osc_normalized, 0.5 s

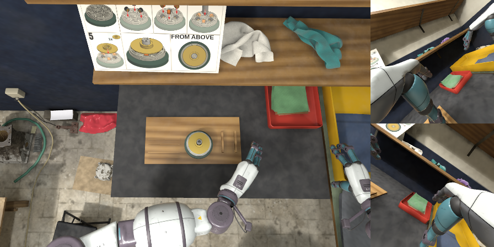R 659 -146 231, 41 11 -91, 88 23 42, 119, tips 21 -14 151, 30 128 154, 6 130 155. L 608 174 233, 53 -18 -83, -79 26 -56, 119, tips 22 14 152, 30 -127 154, 6 -130 155. Base. Camera 458 383 1209, 25 5 -97, 19 -98 0

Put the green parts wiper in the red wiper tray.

done
